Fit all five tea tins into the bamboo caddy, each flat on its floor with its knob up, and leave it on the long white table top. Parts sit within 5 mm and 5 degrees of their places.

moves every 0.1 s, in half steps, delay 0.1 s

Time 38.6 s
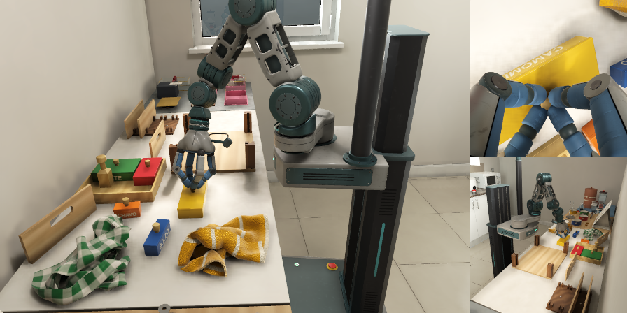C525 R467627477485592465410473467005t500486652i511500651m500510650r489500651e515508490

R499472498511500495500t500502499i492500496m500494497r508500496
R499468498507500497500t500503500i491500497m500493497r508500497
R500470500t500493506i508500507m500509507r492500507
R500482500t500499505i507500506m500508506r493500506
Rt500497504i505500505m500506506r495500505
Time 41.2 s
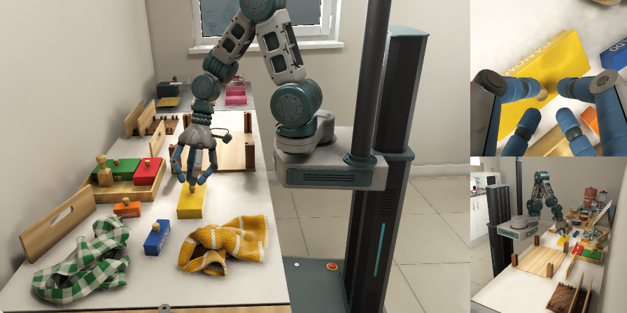C525 R466625476479591465406471481032t500474657i526500657m500525657r474500657e518507489

R500516500
R500512500
hold
hold
Rt500504501i495500500m500494500r504500501
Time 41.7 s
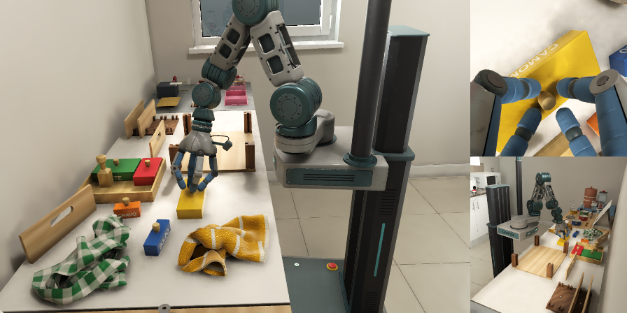C525 R466628476479591465406471481031t500475657i526500657m500525657r475500657e516508490

Rt500510501i489500500m500488500r510500501
Rt500511501i489500500r510500501
Rt500504498i492500497m500492497r507500497
Rt500511492i481500489m500481488r518500489
Rt500519487i471500480m500470479r529500480
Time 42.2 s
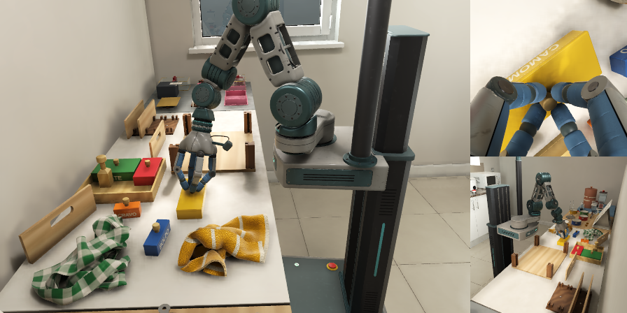C525 R466628476479591465406471481014t500483657i517500657m500516657r483500657e515508490

Rt500514492i480500487m500479486r521500487
R500492500504500498500i479500488m500479487
R499486498507500497500m500478487r521500488
R499476498508500494500i479500488
R500468500510500493500r521500487
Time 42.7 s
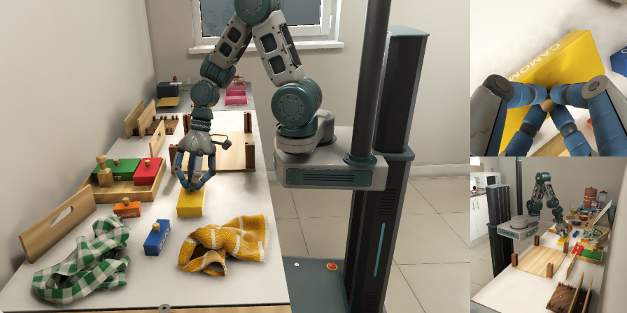C525 R466626476482593469406475479013t500484656i516500656m500515656r484500656e518507486

R498466501t500515492i478500486m500477486r523500486
R500470500t500517491i475500484m500474483r526500483
R500482500t500519489i471500481m500471480r529500480
Rt500520488i470500479m500469478r531500478
hold
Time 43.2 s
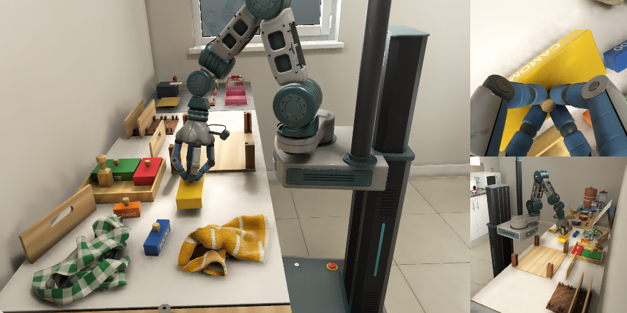C525 R466620476483594472405477479012t500484655i515500656m500515656r484500656e523505483

hold
R500488500500504500500
R500476500500512500500
R498462501500522500500
R494452502500528500500
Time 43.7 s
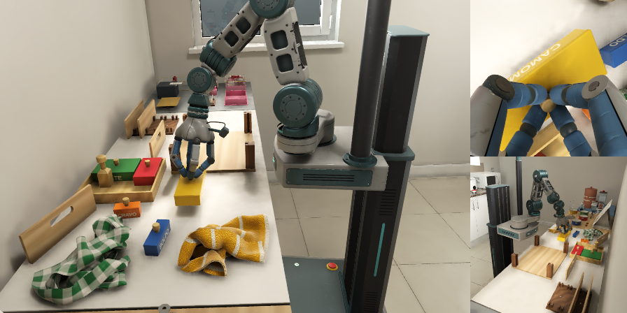C525 R466615476481594473404477487012t500484655i515500655m500515656r484500656e528504481

R486444504500532500500
R480444504500536500500
R472448505500538500500
R466454506500538500500
R460460508500536500500
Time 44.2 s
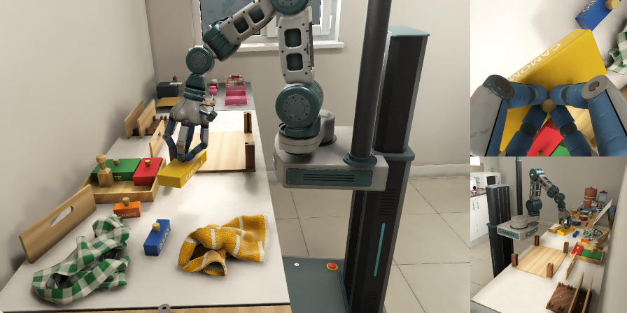C525 R460601477473595482405477519012t500484655i515500655m500515656r484500656e537502477

R456466508498536501500
R452474510498538501500
R450482510500538500500
R448488511500536500500
R446490512500536500500
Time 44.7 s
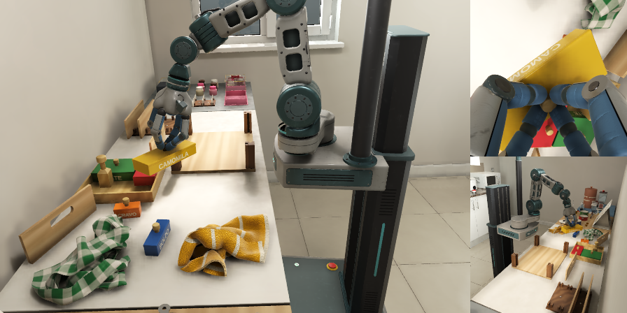C525 R447595480469595491417477551012t500484655i515500655m500515656r484500656e531503478

R446494512501536502500
R446496510501538502500
R446498510501538502500
R446500512501536502500
R446500512501536502500
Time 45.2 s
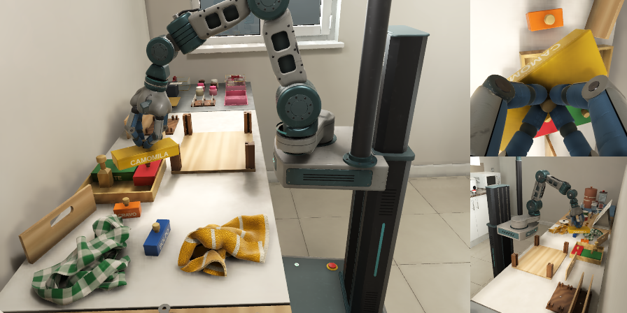C525 R432594484468595503439477576012t500484655i515500655m500515656r484500656e520505478

R444500511500536500500e449522491
R442502512498536501500
R442504512501536502500
R445504513501534502500t500519489i471499480m499469479r531499479
R449506508501530502500i471499480m499469479r531499479
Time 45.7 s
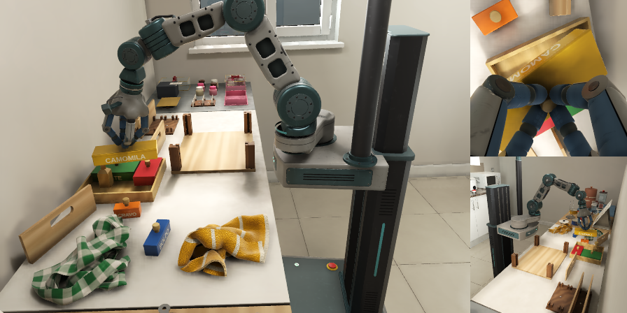C525 R416595487470595513468477592012t500484655i515500655m500515656r484500656e504512476

R464508507501522502500i471499479m499469478r531499478
R478510505501514502500i471499479m499470478r531499478
R491506504501508502500i471499480m499470479r531499479
Ri471499480m499470479r531499478
Ri471499480m499470479r531499478
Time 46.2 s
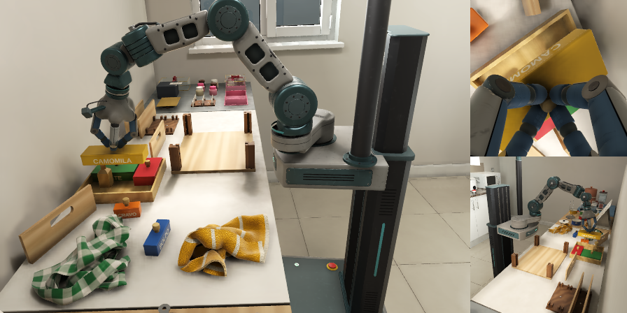C525 R411597488471594517480477595012t500484655i515500655m500515656r484500656e498515476

Ri471499480m499470479r531499478
R502502499i471499480m499470479r531499478
R502514499i471498480m499470479r531499478
R502528499499500498500i471498480m499470479r531498478
R500544500499502498500i471498480m499470479r531498478
R500556500i471498480m498470479r531498478
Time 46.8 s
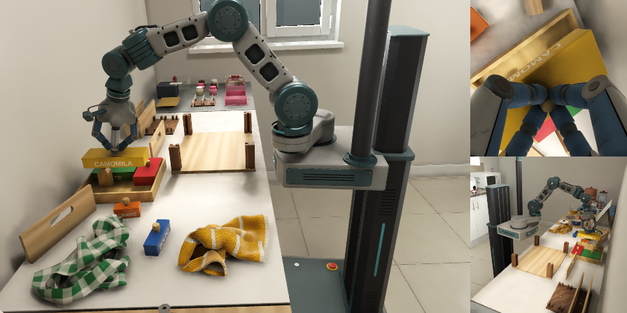C525 R411602488472595517480477595012t500484655i515500655m500515656r484500656e496516476

R502558499i471498480m498470479r531498478
R502552499i471498480m498470479r531498478
R500542500500500500500i471498480m498470479r531498478
R501536502i471498480m498470479r531498478
R501530502i471498480m498470479r531498478
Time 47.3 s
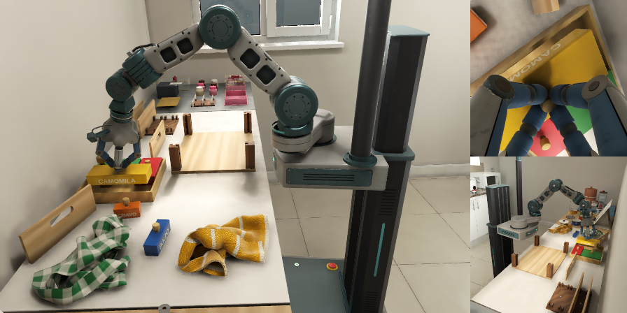C525 R411616488473595517481477595012t500484656i515500655m500515656r484500656e492520476

R502526499i471498480m498470479r531498478
R502524499i471498480m498470479r531498478
R502524499i471498480m498470479r531498478
R503522501i471498480m498470479r531498478
R504518500i471498480m498470479r531498478e498512496
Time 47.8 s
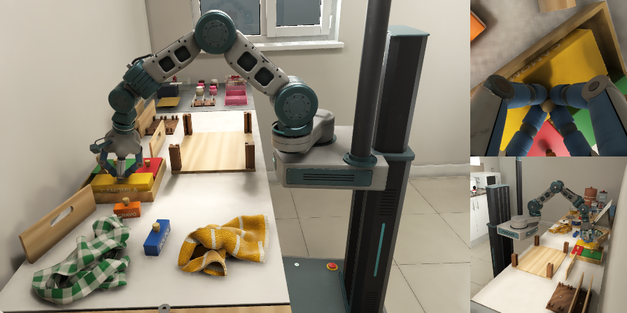C525 R411623488473595517481477595012t500484655i515500655m500515656r484500656e489523476

R504514500i471498480m498470479r531498478
R502510499i471498480m498470478r531498477
Ri471498480m498470478r531498477
R500502500i471498480m498470478r531498477
Ri471498480m498470479r531498478
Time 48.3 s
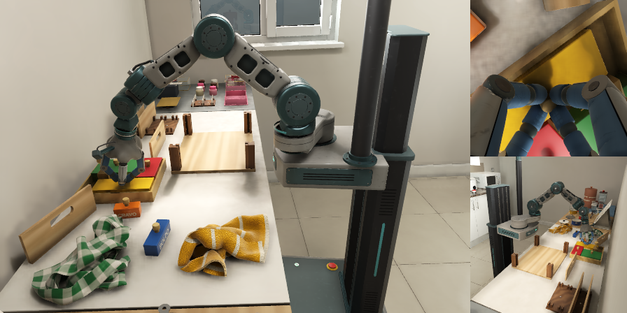C525 R412626488473595517481477595012t500484655i515500655m500515656r484500656e489525475

Ri471498480m498470479r531498478
Rt500515492i477498486m498476485r524498484
Rt500505498i492499496m499492496r509499496
Rt500499500i501500500m500501500r499500500
Rt500497500i503500500m500503500r497500500
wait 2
Rt500496500i504500500m500505500r496500500
R501494502t500494501i506500501m500506501r493500501
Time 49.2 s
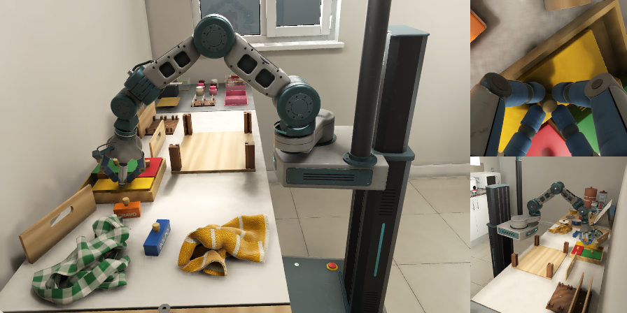C525 R412626488473595517481477595019t500481656i519500656m500519656r481500656e489525475

R501490502t500493501i506500501m500507501
R500492500t500496501i505500501r495500501
Rt500498501i503500501m500503501
R498498501t500499501
hold
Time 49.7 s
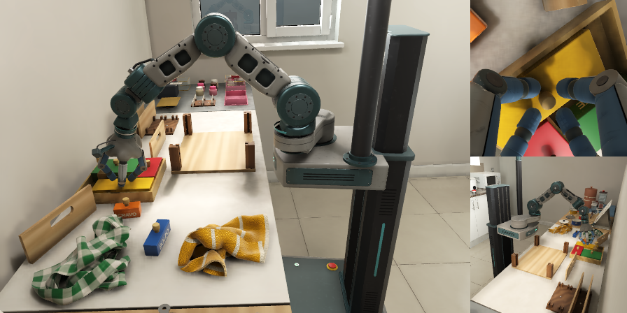C525 R412625488473595517481477595033t500474657i526500657m500526657r474500657e490524475

hold
hold
R500482500
R501464497500498500500
R506454489501488502500
R510452478501478502500
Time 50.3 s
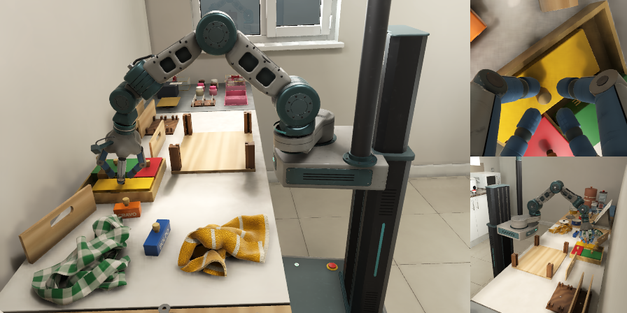C525 R412620488472595517479477595034t500474658i526500657m500526658r474500657e493521475

R515462463502470504500
R518476451502464504500
R522488445502462504500
R522496445502462504500
R520500446500462504500
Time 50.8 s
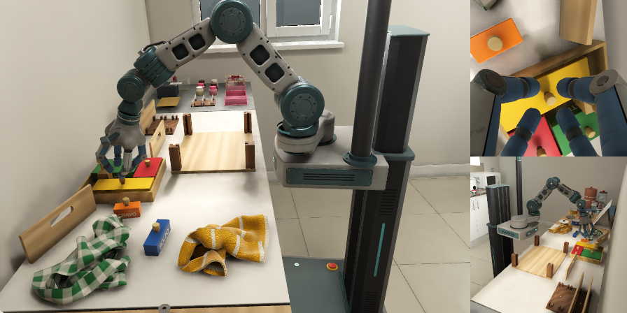C525 R416612476465593509452474584034t500474658i526500657m500526658r474500657e502515472

R520502446500464504500
R521508448500466504500
R519510453500470504500
R513516469499478503500
R506518484498488501500
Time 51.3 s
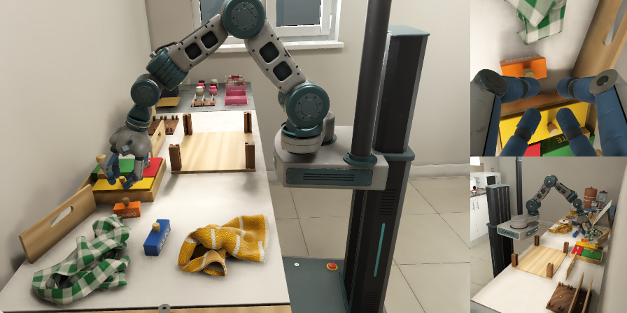C525 R421614462460591497430471565034t500474658i526500657m500526658r474500657e507513470

R502514495
R500504500500498500500
hold
hold
R500514504500502500500
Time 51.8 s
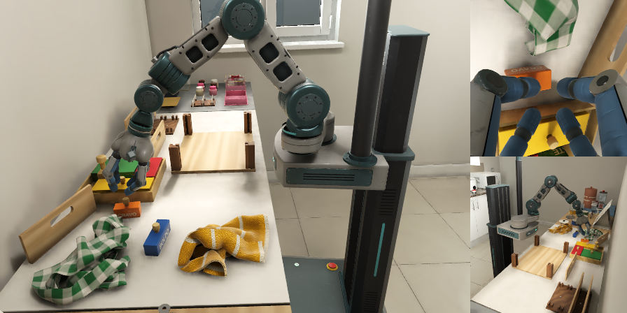C525 R422616460460591495427471563034t500474658i526500657m500526658r474500657e506514470

R499528507
R500538504500502500500
R501542502500502500500e482524494
R500536500
R500526500
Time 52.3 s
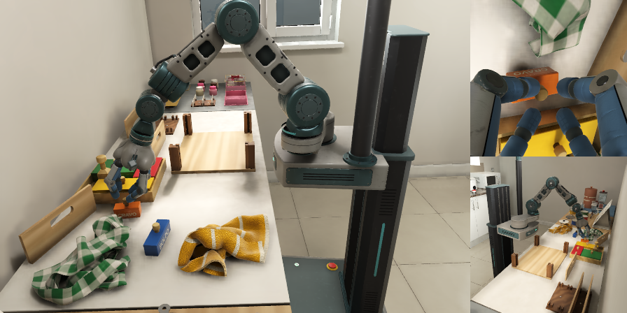C525 R422625461460592496428472564034t500474658i526500657m500526658r474500657e502518470

R501518502
R501514502
hold
Rr500500501
Rt500505501i494500500m500494500r504500501
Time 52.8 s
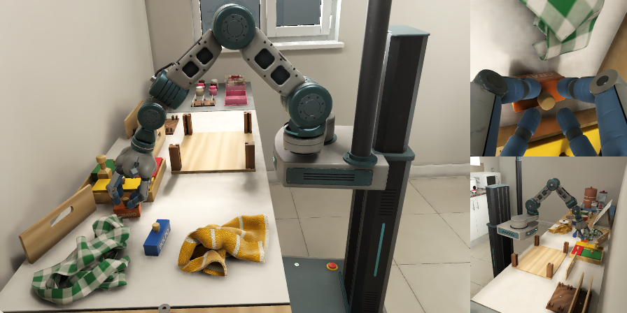C525 R422628461459591496428471564032t500475657i526500657m500526658r474500657e501519470

Rt500511501i488500500m500488500r511500501
Rm500488500r512500500
Rt500502499i496500498m500496498r505500498
R501506497t500505495i490500493m500493494r512500492
Rt500510492i483500489m500487491r519500488
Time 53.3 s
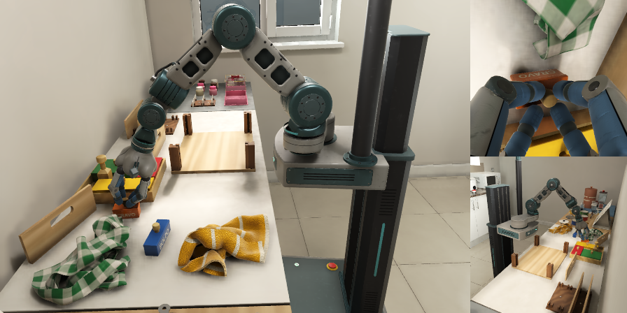C525 R422628462460591496429471564016t500481658i520500658m500516656r478500658e501519470

Ri482500489m500487491
R500496500500500496500t500507496i487500493m500491495r508500495
R500488500501500491500t500505497i489500494m500493496r503500498
R496476500500502489500t500505498i490500495m500494497r502500499
R497466499500500489500r503500499
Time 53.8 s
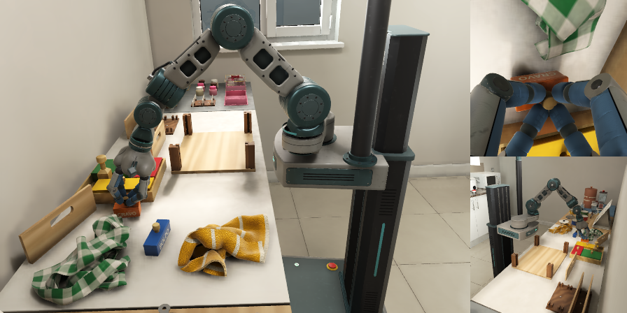C525 R422626461465593496427475564014t500482655i518500656m500515654r486500653e500519470

R498464501501500493500
R500470500
R500482500
hold
hold
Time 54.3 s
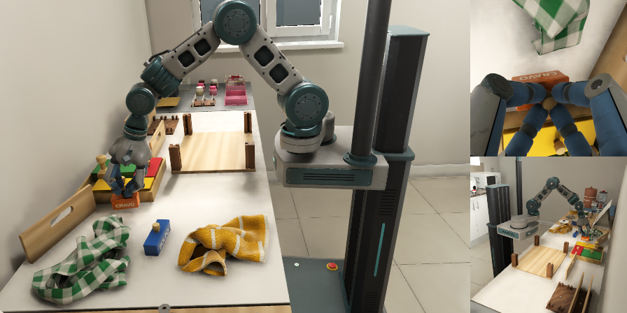C525 R422620461468595497427477564014t500482656i518500656m500515654r486500654e501517470

Rm501494497r505500498
R500496500
R500482500
R499464503500502500500
R497442508
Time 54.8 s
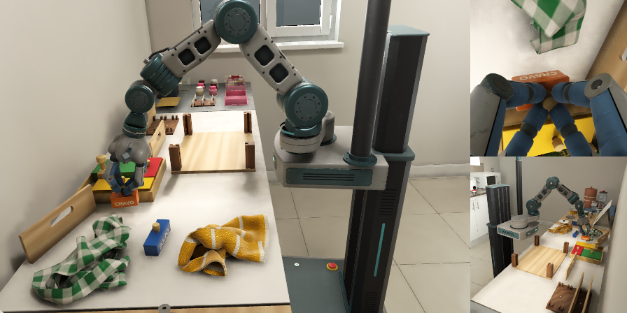C525 R422616461467594497427477564014t500482656i518500656m500515654r486500654e503515470

R494424518498504501500
R490416537498506501500i489500495m501493497r506500497
R482418555498506501500t500506497i487500493m501491496r508500495
R472438577500506500500t500507496i485500492m501490494r510500494
R467462590500506500500t500508496i484500492m501489494
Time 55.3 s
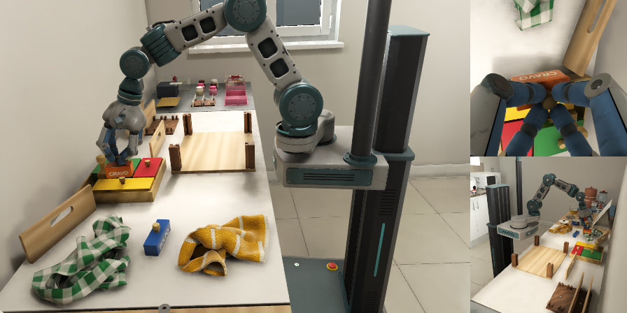C525 R418596473466594498430477568013t500483656i518500656m500515655r487500654e507510476

R465482597498506501500m501489494
R465496602498506501500m501489494
R468506594498504501500t500506497i487500493m502492496r507500496e468514542
R472510582498504501500t500504499i490500495m502495498r504500498
R480512556m502495498
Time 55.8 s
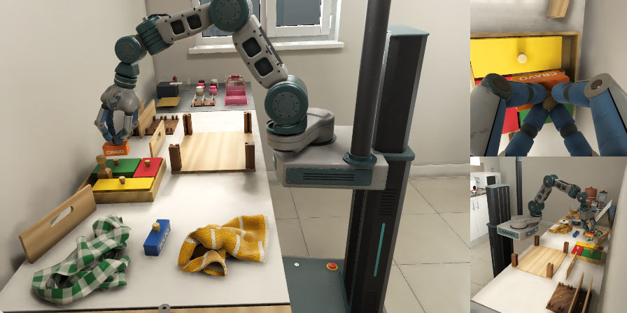C525 R409595498466594498434478571014t500482656i518500656m500515654r486500654e499512488

R487512536501502502500m502495498
R495510515m502494497r505500497
R500502504m502494497
Rm502494497
Rm502494497
R502502499m502494497
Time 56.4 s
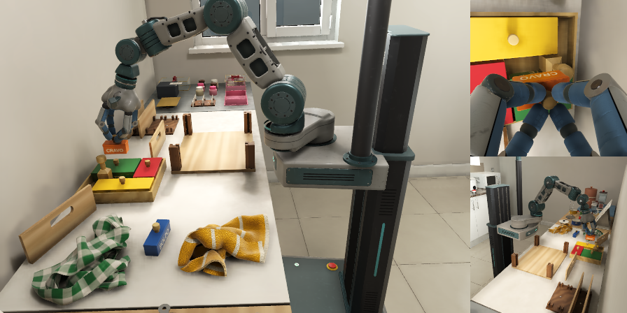C525 R407597503465594498434477572014t500482656i518500656m500515655r486500654e497513490

R502514499m502494497
R500528500m502494497
R500546500500502500500m502494497
R502558499m502494497
R502558499m502494497
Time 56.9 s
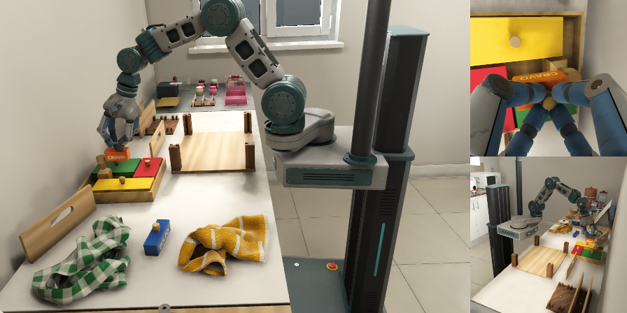C525 R407608503466594499435477572014t500482656i518500656m500515655r486500654e494515491

R500554500t500505497i488500494m502492496r507500496
R500546500t501506497i486500493m503491495r509500495
R500536500t501505497i488500493m503493496r507500496
R502530499t500504498i489500494m503495497r505500497
R500526500m503495497
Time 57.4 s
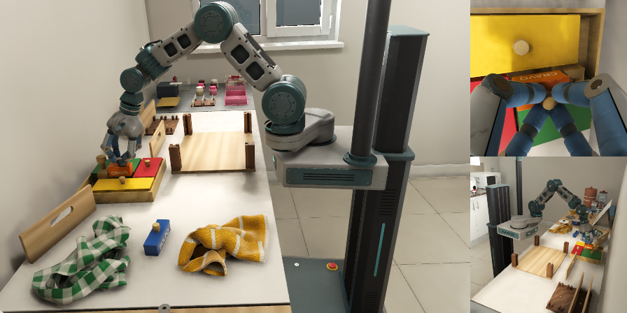C525 R407618503465594499435477572014t500482656i518500656m500515654r486500653e490519491

R500526500i489500495m503495498
R500524500m503494498
R500522500m503494498
R500520500m503494497
R501516502m503494497
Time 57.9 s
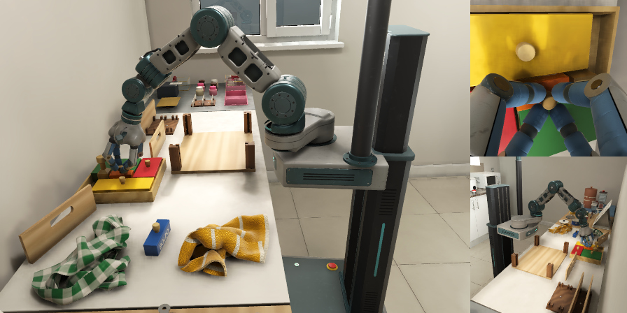C525 R407624503466594499435477572014t500482656i518500656m500515655r486500653e487521492

R501510502m503494497
R500506500m503494497
R500502500m503494497
Rt501503499i488500494m503494497
Rm503494497
Ri491500496m502496498r504500498
Rt500501499i497500498m501499499r501500499
R500500500t500499500i501500500m500501500r499500500
R500494500t500497500i503500500m500503500r497500500
R500490500t500496500i504500500m500504500r496500500
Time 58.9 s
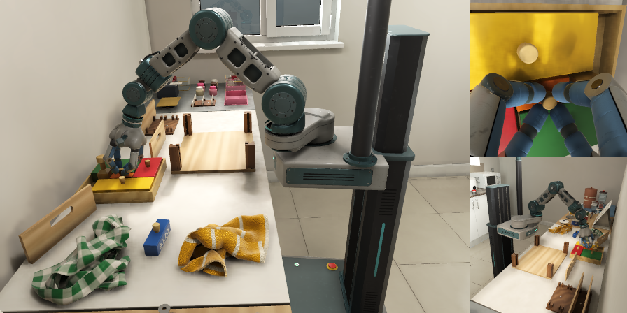C525 R407626503465594499435477572016t500481656i520500656m500516655r485500653e487522492

R500492500
Rt500496501i504500501m500505501r495500502
Rt500496501i503500501m500506502r494500503
Ri503500501m500506502r493500503
R500496500t500498501r495500503
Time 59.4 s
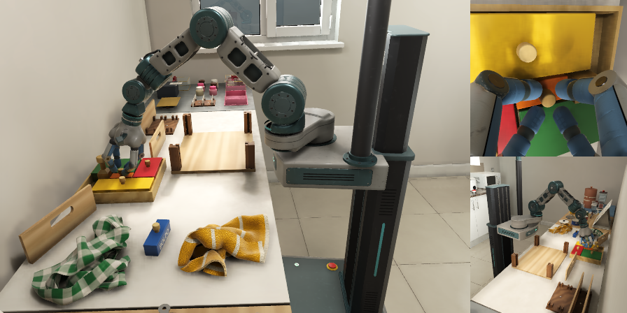C525 R407624503465594499435477572028t500475657i524500657m500523656r479500655e487521492

R500484500m500502501e507498497
R503470497r498500501e515492494
R513458479500494500500e527480486
R525456457500488500500e537476475
R537464434500482500500
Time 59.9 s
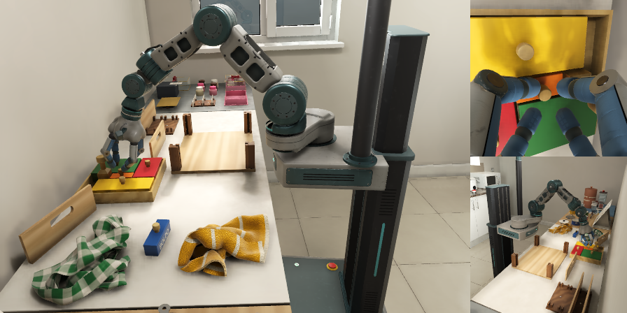C525 R409617500465594498433477571033t500474657i526500657m500526657r474500657e493517489

R547476417501480502500
R550486413501478502500
R551492411501476502500
R551496411499476503500
R551498411499474503500
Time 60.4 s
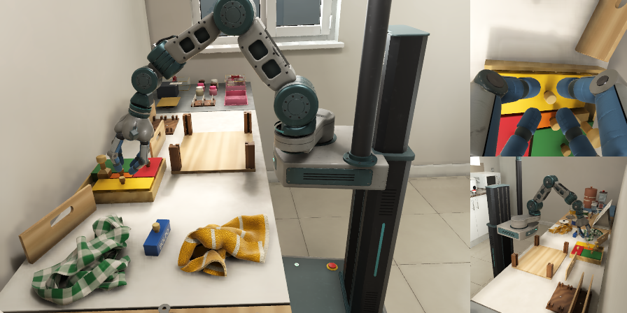C525 R422612477465593491421475556033t500474657i526500657m500526657r474500657e506512479

R551498411501474502500
R551500411501476502500
R551502411499476503500
R551502411499476503500
R551502411499476503500
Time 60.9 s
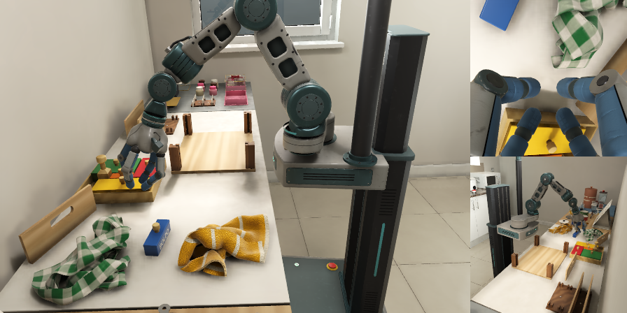C525 R436612453465592483411473536033t500474657i526500657m500526657r474500657e517509471

R549504412498476501500
R546506420500478500500
R539510433501484502500e521506474
R526514454499490503500e514508481
R515516474498494501500
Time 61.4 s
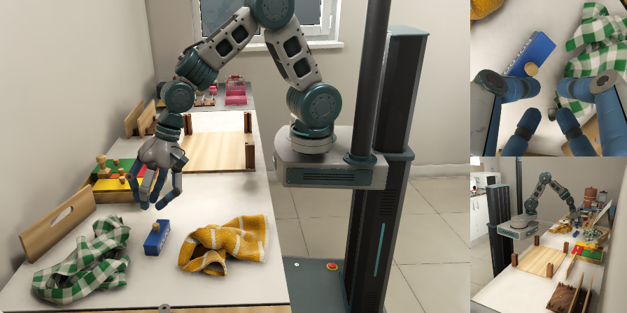C525 R448614431467592477406471519033t500474657i526500657m500526657r474500657e522509464

R505512491
hold
hold
hold
hold
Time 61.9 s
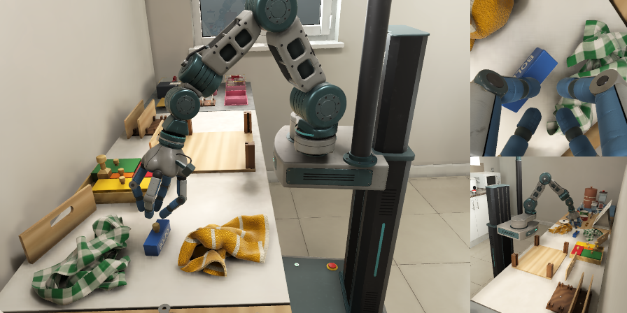C525 R449616429468591475406471517033t500474657i526500657m500526657r474500657e522510464

hold
R499512503
R500526504
R500538504
R500542504
R501538502
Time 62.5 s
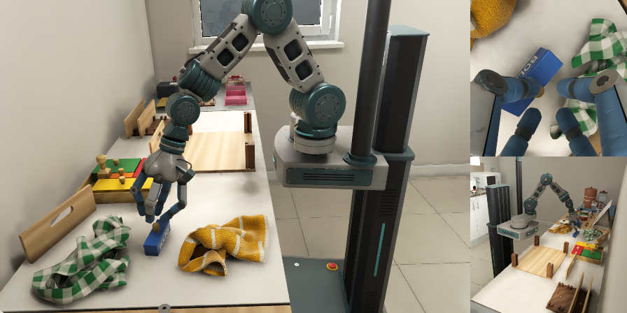C525 R449622430468591475406471517033t500474657i526500657m500526657r474500657e517512463

R500526500
R500516500
R501512502
hold
R500504500
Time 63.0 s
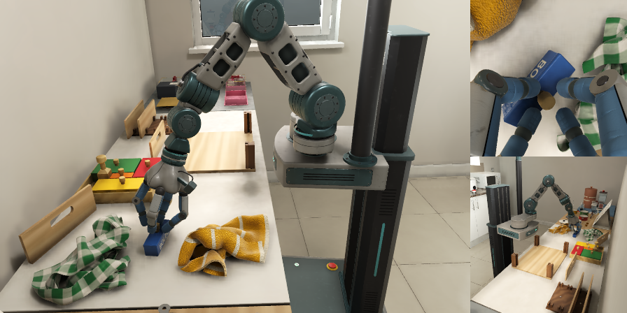C525 R449628430468591475406471517033t500474657i526500657m500526657r476500657e515514462

Rt500506500i495500500m500495500r504500501
Rt500512500i489500500m500489500r509500501
Ri489500500m500489500r509500501
Rt500502498i496500498m500496498r502500499
R500498500t500501497i497500497m500496496r502500497
